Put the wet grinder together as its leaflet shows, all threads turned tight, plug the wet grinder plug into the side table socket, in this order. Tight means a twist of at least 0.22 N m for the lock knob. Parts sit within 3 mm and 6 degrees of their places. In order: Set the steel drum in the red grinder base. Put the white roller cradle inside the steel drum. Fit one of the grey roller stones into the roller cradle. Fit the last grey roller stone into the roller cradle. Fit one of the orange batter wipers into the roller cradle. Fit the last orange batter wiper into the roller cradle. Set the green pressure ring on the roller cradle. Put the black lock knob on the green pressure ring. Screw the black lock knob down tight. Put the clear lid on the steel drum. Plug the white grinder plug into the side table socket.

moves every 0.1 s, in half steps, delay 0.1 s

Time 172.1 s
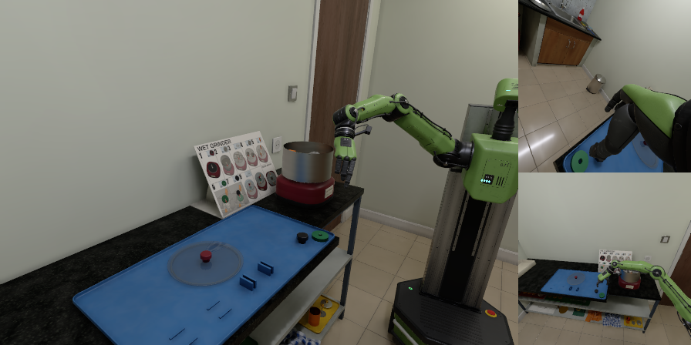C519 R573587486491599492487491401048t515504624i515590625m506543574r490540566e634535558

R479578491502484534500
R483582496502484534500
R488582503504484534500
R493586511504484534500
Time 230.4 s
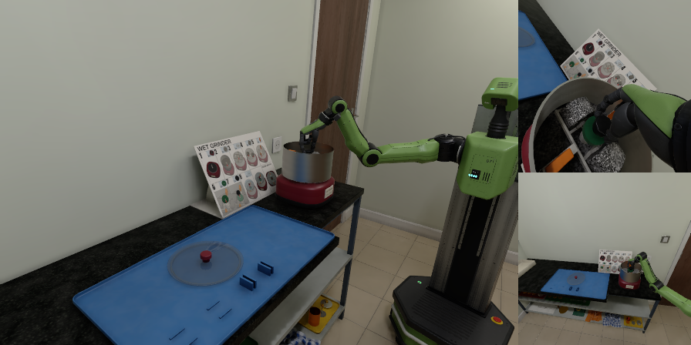C519 R557585578500600500401500516006t497532624i533562625m506544570r490541562e628591589

Rt512507499i492491497
Rt513508499i492492497
Rt514509498i491491497
Rt515510497i491490496
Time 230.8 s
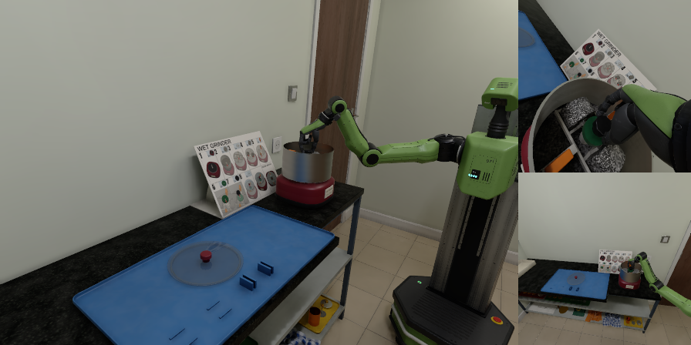C519 R557585578500600500401500516013t501527625i529566626m506544570r490541562e628591589

Rt515512496i491489496
Rt513513496i492488496
Rt511515496
Rt504500500i496502500
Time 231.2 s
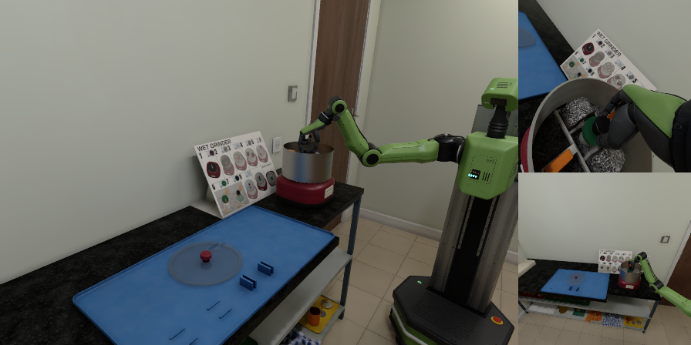C519 R557585578500600500401500516020t512522624i517570625m506544570r490541562e628591589

Rt502497500i498504500
Rt501496500i499505500
Rt497497500i504503500
Rt489501500i512500500
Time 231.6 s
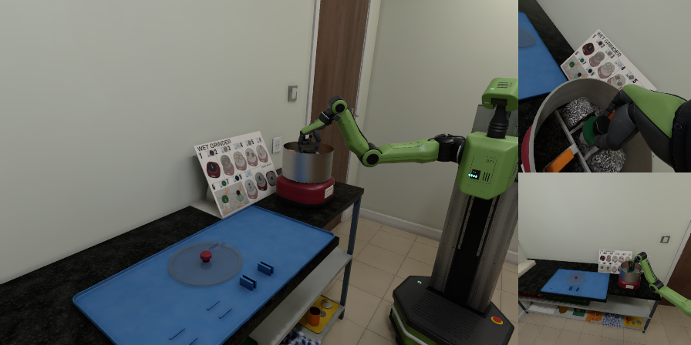C519 R557585578500600500401500516026t514519624i515575625m506544570r490541562e628591589

Rt482506500i517494500
Rt482510499i516491500
Rt491510500i508491500
Rt502512500i499489499
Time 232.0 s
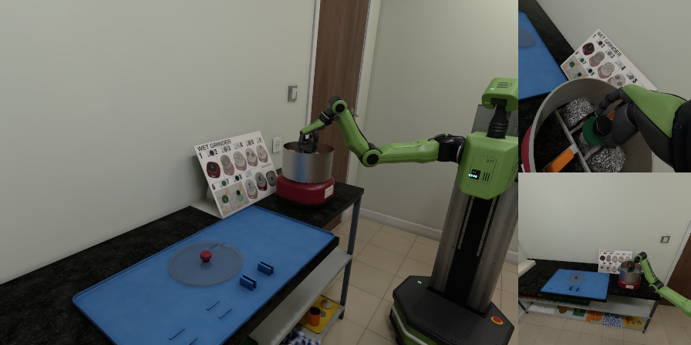C519 R557585578500600500401500516019t497523625i532570626m506544570r490541562e628591589

Rt510514500i493486497
Rt511514499i492487496
Rt512508500i493490497
R500500500500500500500t513507500i493491497
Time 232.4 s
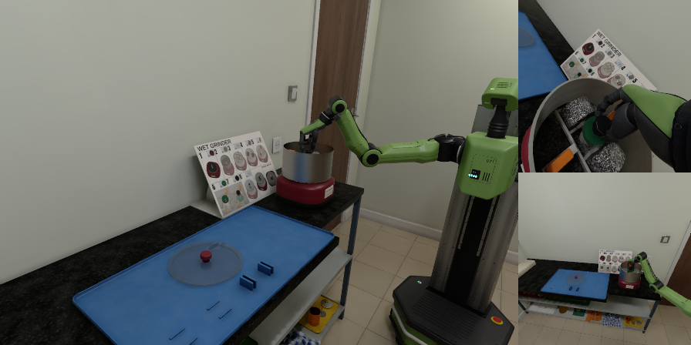C519 R557585578500600500401500516007t497531624i533563625m506544570r490541562e628591589

Rt514507499i492491497
Rt514509498i491491496
Rt515510497i491491496
Rt515512497i491490496
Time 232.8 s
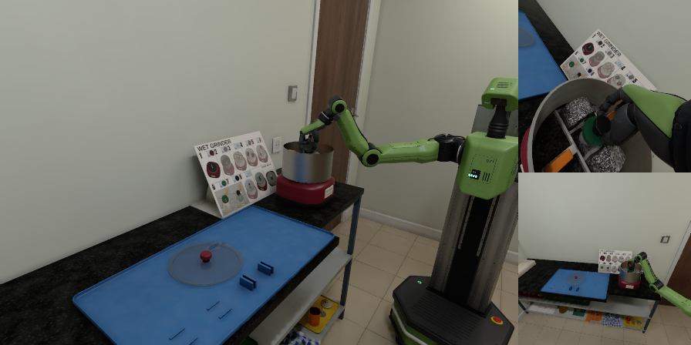C519 R557585578500600500401500516015t502525625i527567626m506544570r490541562e628591589

Rt514513496i492489496
Rt512515496
Rt510515496i497487497
Rt503498500i497503500
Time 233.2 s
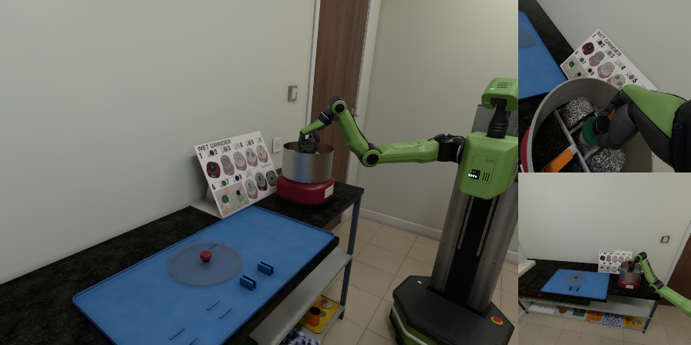C519 R557585578500600500401500516020t513522624i517570625m506544570r490541562e628591589

Rt502496499i499506500
Rt498496500i501505500
Rt491499500i508502500
Rt484504500i516496500
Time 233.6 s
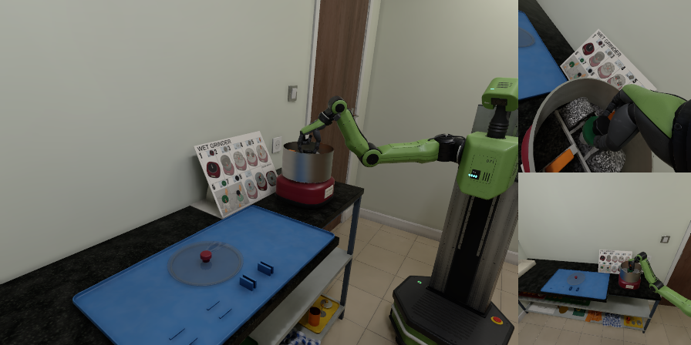C519 R557585578500600500401500516027t514518624i516575625m506544570r490541562e628591589

Rt481509500i518491500
Rt487510500i512491500
Rt498511500i503490499
Rt508514500i495487498
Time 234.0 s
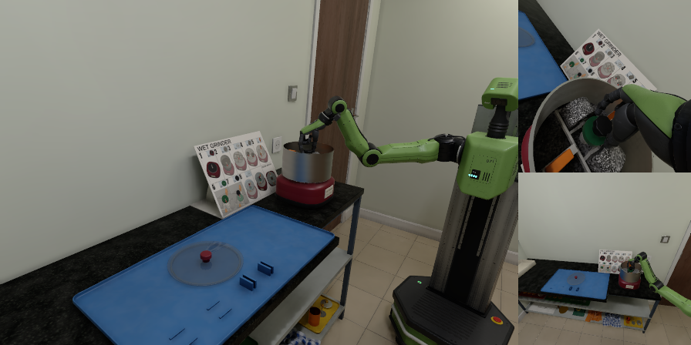C519 R557585578500600500401500516016t494525624i535568626m506544570r490541562e628591589

Rt511514499i491486497
Rt512509500i493490497
Rt512507500i493491497
Rt513508500i492491497
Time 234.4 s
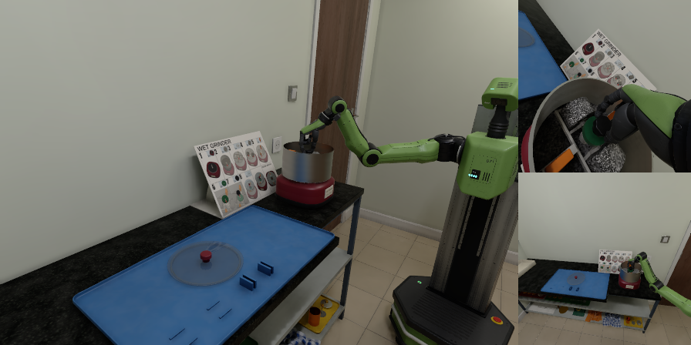C519 R557585578500600500401500516008t497531624i532563625m506544570r490541562e628591589

Rt514509498i491492496
Rt515510497i491491496
Rt515511497i491490496
Rt515513497i492489497
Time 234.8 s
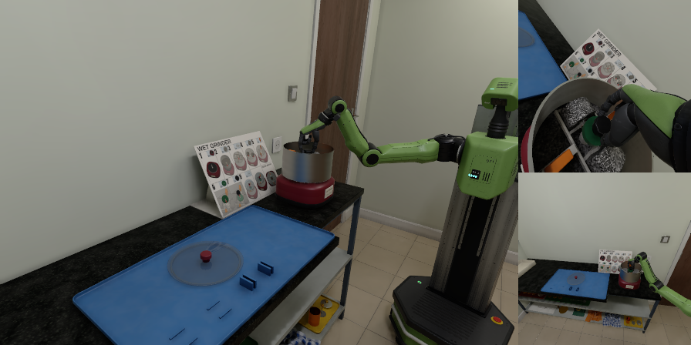C519 R557585578500600500401500516016t504525625i525568625m506544570r490541562e628591589

Rt513514497i493488497
Rt511515496
Rt504500499i497502500
Rt502497499i499505500
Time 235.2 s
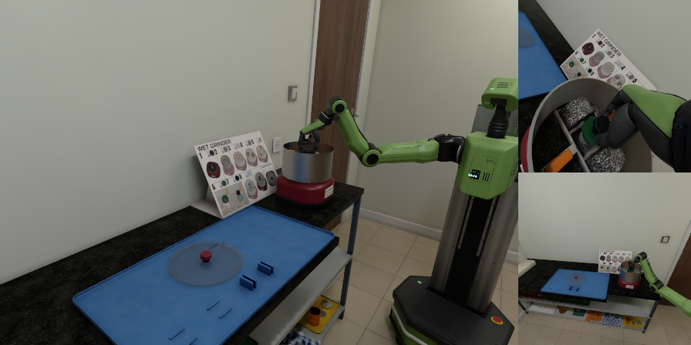C519 R557585578500600500401500516021t514522625i516570626m506544570r490541562e628591589

R502500498t500496500i500505500
Rt494498500i505503500
Rt486502500i513498500
Rt482507500i518493500
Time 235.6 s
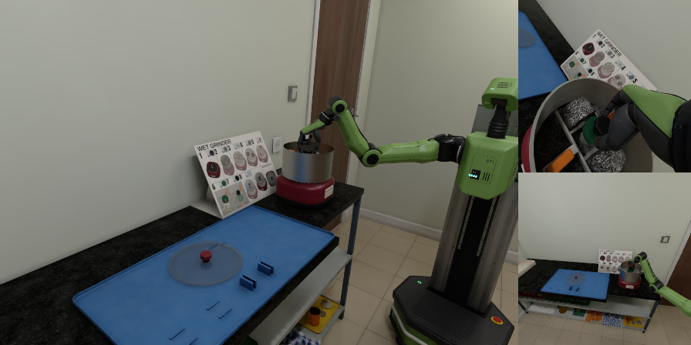C519 R557585578500600500401500516027t513518624i516575626m506544570r490541562e628591589

Rt484510499i515491500
Rt493510500i506491500
Rt504512500i498488498
Rt511514500i492486497
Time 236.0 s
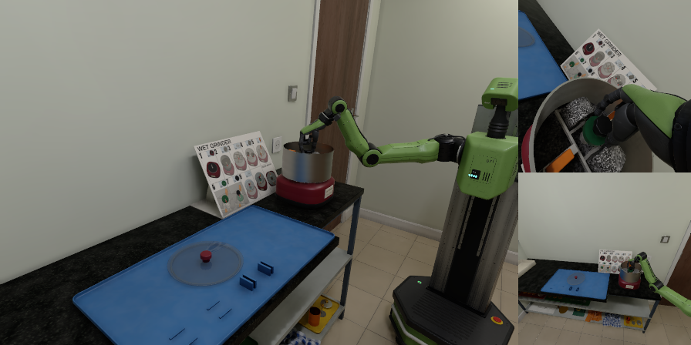C519 R557585578500600500401500516012t494528624i535565626m506544570r490541562e628591589

Rt513510500
Rt512508500i493491497
Rt513508500i493491497
Rt513509498i491491496
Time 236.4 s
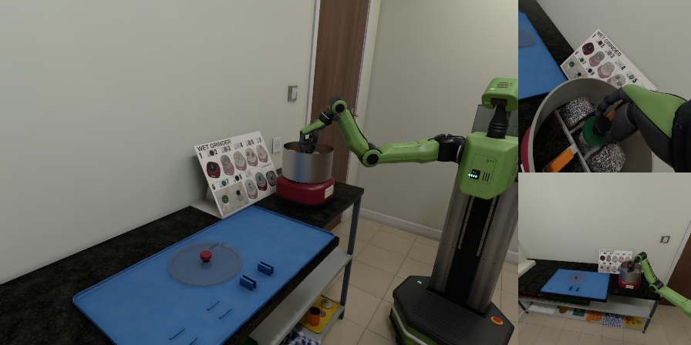C519 R557585578500600500401500516010t498529625i532563626m506544570r490541562e628591589

Rt514510498i491491496
Rt515511497i491491496
Rt515512497i492490497
Rt514514496i492489496
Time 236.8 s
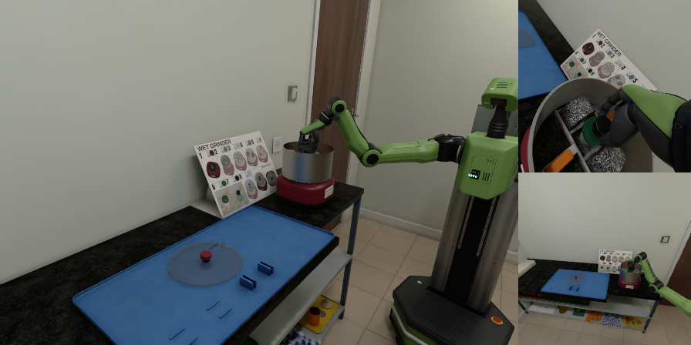C519 R557585578500600500401500516017t505524625i524568626m506544570r490541562e628591589

Rt512515496i494487497
Rt505500500i495501500
Rt503498499i498504500
Rt501496500i499505500
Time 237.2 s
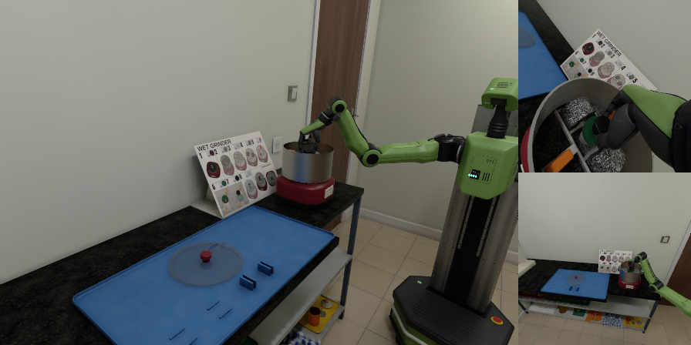C519 R557585578500600500401500516021t514522625i515571626m506544570r490541562e628591589

Rt498497500i503503500
Rt490500500i510500500
Rt483505500i517495500
Rt482509500i517491500
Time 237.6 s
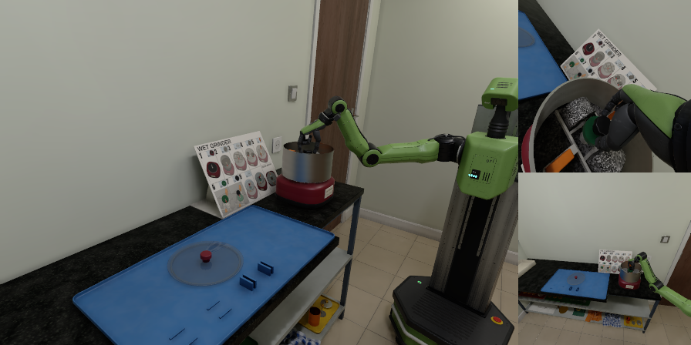C519 R557585578500600500401500516026t508519625i522575626m506544570r490541562e628591589

Rt489510500i510491500
Rt500512500i501489499
Rt509514499i494487497
Rt511514499i492486496
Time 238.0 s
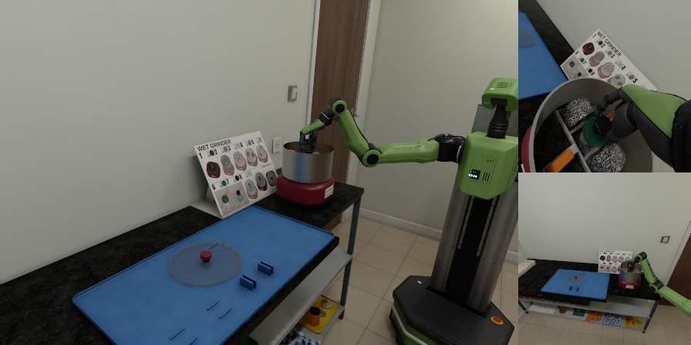C519 R557585578500600500401500516011t495529624i535564626m506544570r490541562e628591589

Rt512509500i493490497
Rt512508500i492491497
Rt514508499i492492497
Rt514509498i491492496
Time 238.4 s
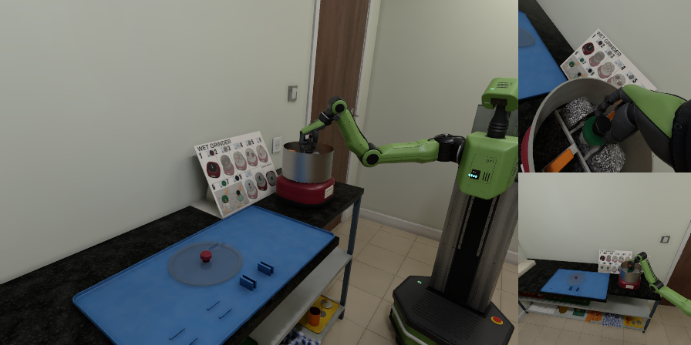C519 R557585578500600500401500516011t498528625i531564626m506544570r490541562e628591589

Rt515510497i491491496
Rt515511497i491490496
Rt514513497i492489497
Rt512515497i493488497
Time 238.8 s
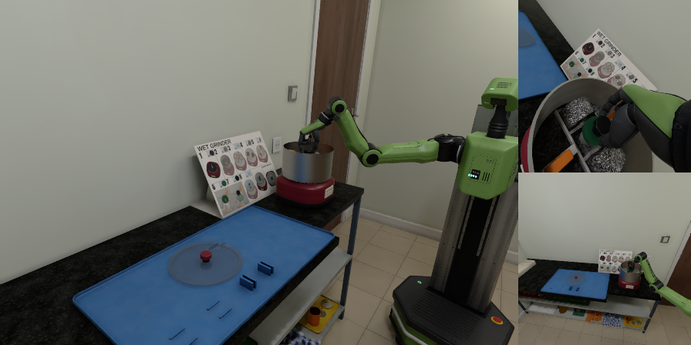C519 R557585578500600500401500516019t507523625i522569625m506544570r490541562e628591589

Rt510516496
Rt504499499i497503500
Rt502496499i499505500
Rt500496500i501505500
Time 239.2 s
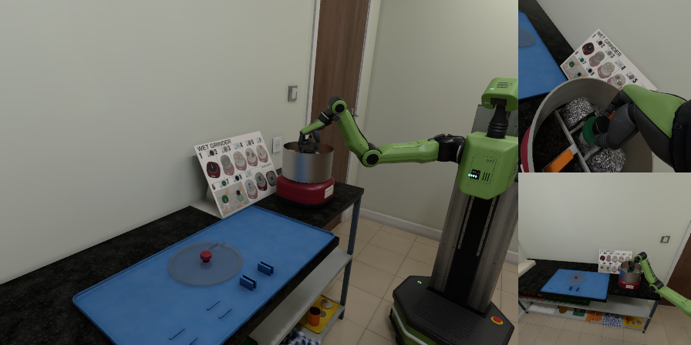C519 R557585578500600500401500516022t514521624i515572626m506544570r490541562e628591589

Rt493498500i507502500
Rt485503500i514497500
Rt481508500i518492500
Rt486510500i513491500
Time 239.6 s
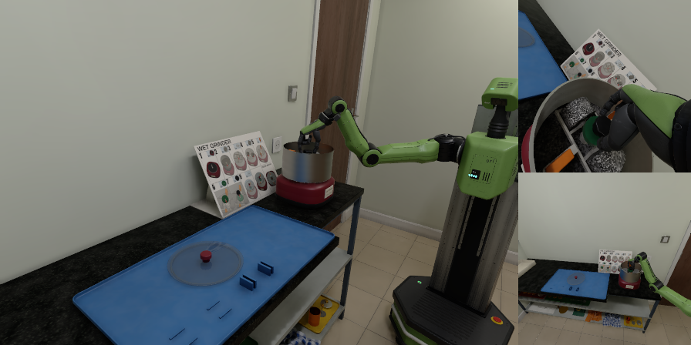C519 R557585578500600500401500516024t504520624i526573626m506544570r490541562e628591589

Rt496511500i505490499
Rt506513500i496488498
Rt511515499i492486496
Rt513510500i493490497
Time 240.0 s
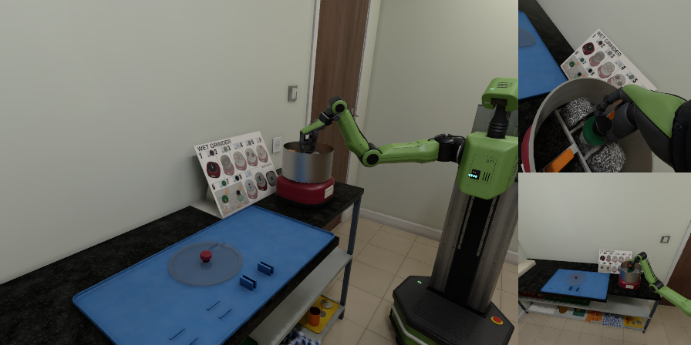C519 R557585578500600500401500516008t496530625i534562625m506544570r490541562e628591589

Rt512508500i493491497
Rt513508499i492491497
Rt513509498i491492496
Rt514510497i491491496
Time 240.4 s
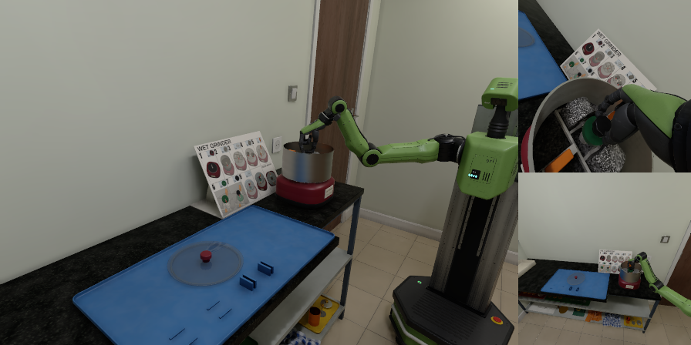C519 R557585578500600500401500516012t500527625i530564626m506544570r490541562e628591589

Rt514511497i491491496
Rt514513497i492490497
Rt513514497i493488497
Rt512515496i495487497
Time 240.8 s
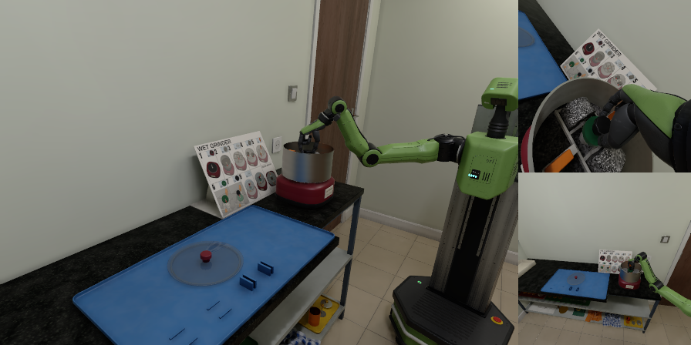C519 R557585578500600500401500516019t509523625i520569625m506544570r490541562e628591589

Rt505500499i496502500
Rt502497499i498504500
Rt500496500i499505500
Rt496498500i504503500
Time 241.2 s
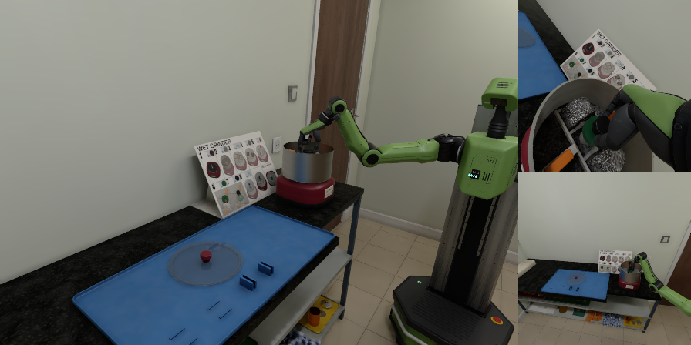C519 R557585578500600500401500516024t515520624i515573626m506544570r490541562e628591589

Rt488501500i512499500
Rt482506500i518494500
Rt482509500i516491500
Rt491510500i508491500
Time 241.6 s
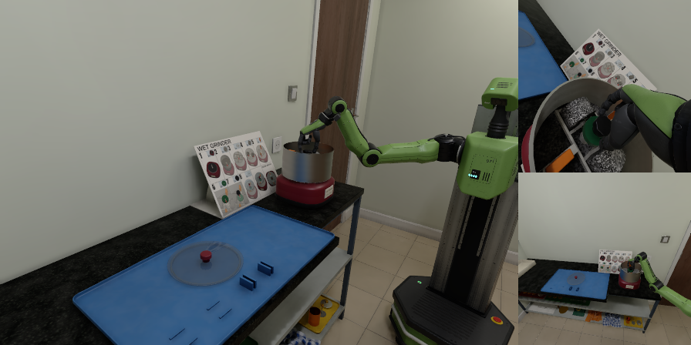C519 R557585578500600500401500516022t500521625i530572626m506544570r490541562e628591589

Rt502512500i499489499
Rt510515500i493487497
Rt511514499i492487496
Rt512508500i493490497
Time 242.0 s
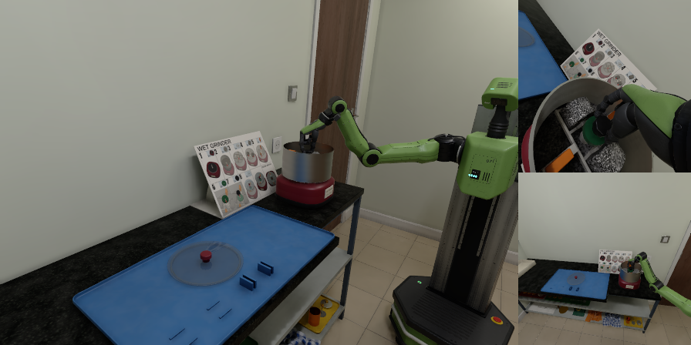C519 R557585578500600500401500516008t496531625i533562625m506544570r490541562e628591589

Rt513508500i493491497
Rt514508499i492492497
Rt515509498i491492496
Rt515510497i490491496
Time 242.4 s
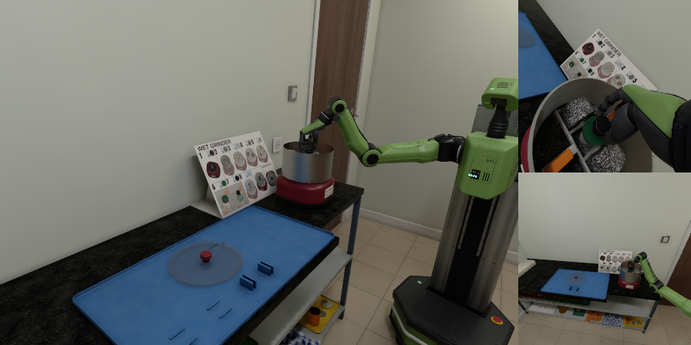C519 R557585578500600500401500516011t499528625i530564626m506544570r490541562e628591589

Rt515511497i491490496
R502500500t514513496i492489496
Rt512515496
Rt510516496i497487497
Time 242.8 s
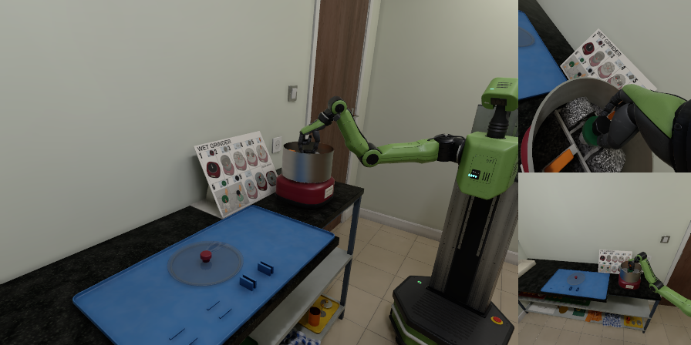C519 R557585578500600500401500516020t511522624i518570625m506544570r490541562e628591589

Rt504498499i498503500
Rt502496499i499506500
Rt499496500i502505500
Rt491499500i509502500
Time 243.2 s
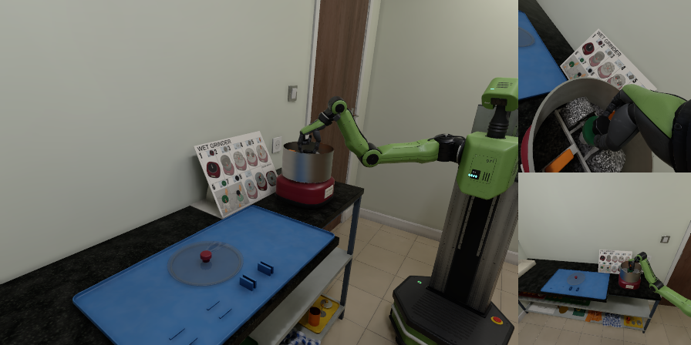C519 R557585578500600500401500516025t515520624i515574625m506544570r490541562e628591589

Rt483504500i515496500
Rt481509500i517491500
Rt487510500i511490500
Rt498511500i503490499
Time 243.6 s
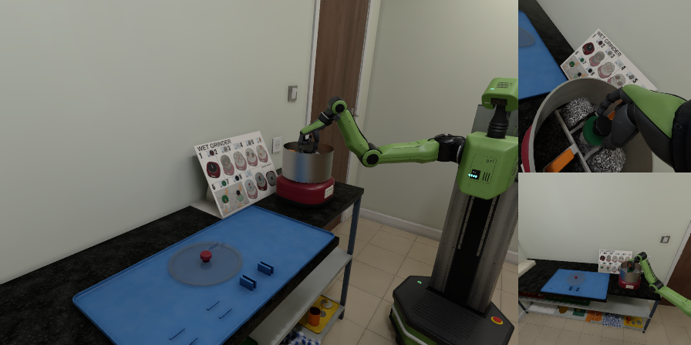C519 R557585578500600500401500516019t496523624i533570625m506544570r490541562e628591589

Rt507514500i495488498
Rt511514499i492486497
Rt512509500i493490498
Rt513508500i493491497
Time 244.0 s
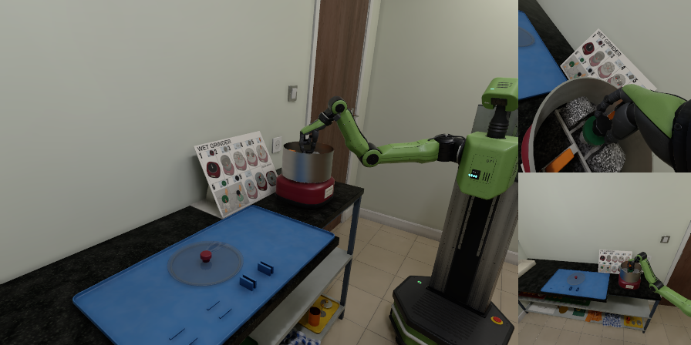C519 R557585578500600500401500516007t496531624i533562625m506544570r490541562e628591589

Ri492491497
Rt514509498i492491496
Rt515510497i491491496
Rt516511497i491490496
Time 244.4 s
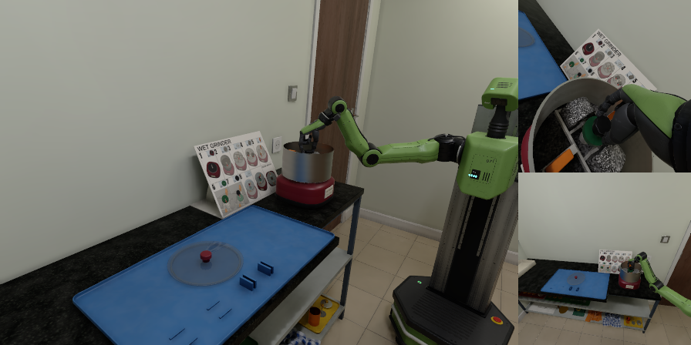C519 R557585578500600500401500516014t501527625i528566626m506544570r490541562e628591589

Rt515512497i491489497
Rt513514496i493488496
Rt511515496i495487497
Rt504500500i497502500
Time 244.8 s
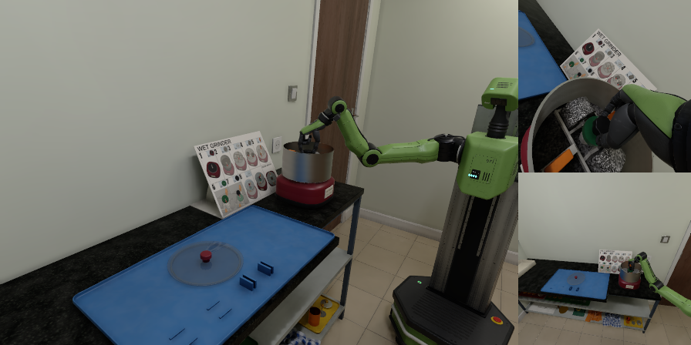C519 R557585578500600500401500516020t512522625i517570625m506544570r490541562e628591589

Rt502497500i499505500
Rt500496500i500505500
Rt495498500i506503500
Rt486502500i513498500
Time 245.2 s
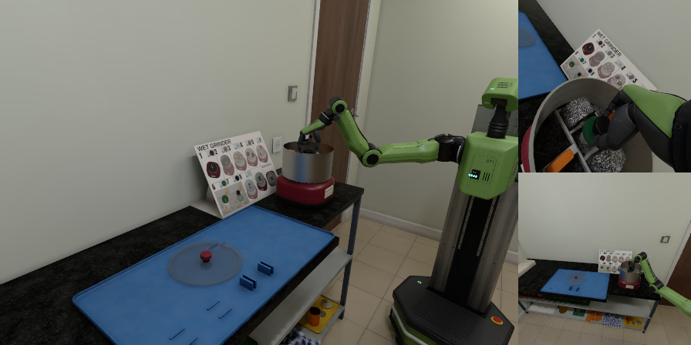C519 R557585578500600500401500516026t515519625i515575626m506544570r490541562e628591589

Rt481507500i518493500
Rt484510499i515491500
Rt493511499i506491499
Rt504513499i497488498
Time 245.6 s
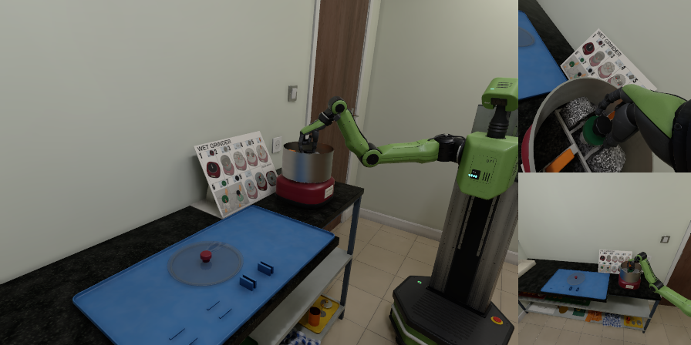C519 R557585578500600500401500516016t494526624i535568626m506544570r490541562e628591589

Rt510514500i492486497
Rt513509501
Rt512508500i493491497
Rt513508499
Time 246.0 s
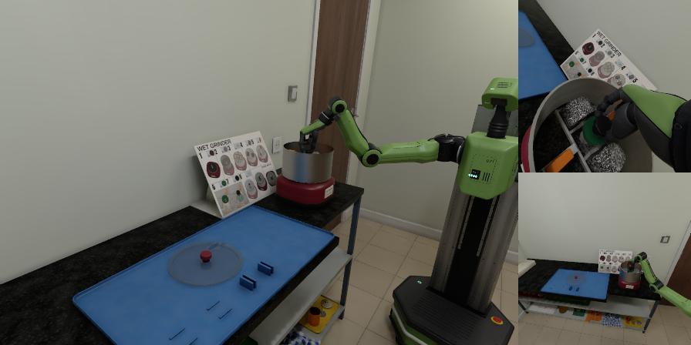C519 R557585578500600500401500516008t497530625i533563625m506544570r490541562e628591589

Rt514508499i492491497
Rt514509498i491491497
Rt515510497i490491496
Rt515512496i491490496
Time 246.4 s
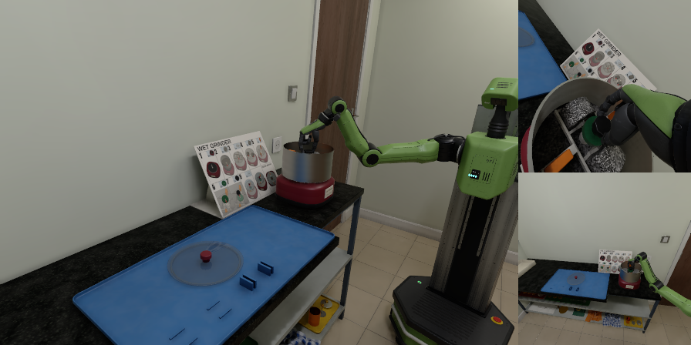C519 R557585578500600500401500516015t502525625i527567626m506544570r490541562e628591589

Rt514513496i492488496
Rt512515497
Rt506500500i496502500
Rt503498500i498504500
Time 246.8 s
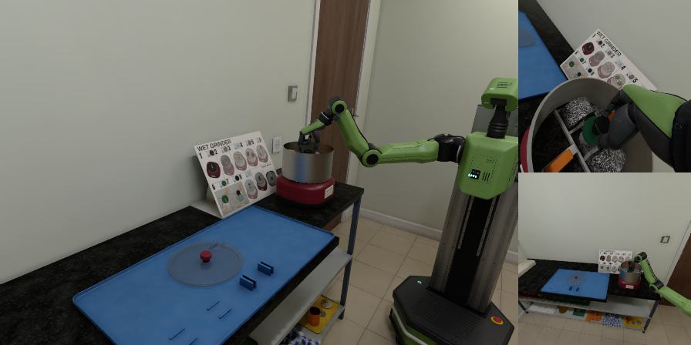C519 R557586578500600500401500516021t513522625i516570625m506544570r490541562e628591589

Rt502496499i499505500
Rt498497500i503503500
Rt490500500i510500500
Rt483505500i517495500
